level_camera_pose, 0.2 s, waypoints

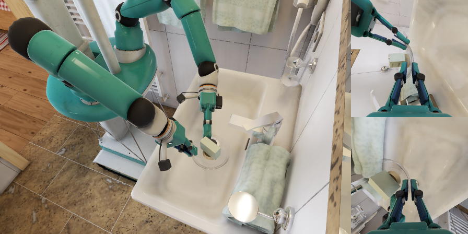R -29 623 342, 46 89 0, -88 46 6, 6. L 25 627 402, -10 31 -95, -2 95 31, 11. Camera 797, -10 79 60, 99 12 0
R493656335546589500412546506006 L506657351490531405498595531011

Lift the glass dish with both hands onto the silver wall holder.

R493648333547588499412547509001 L507649347492529405499596530008
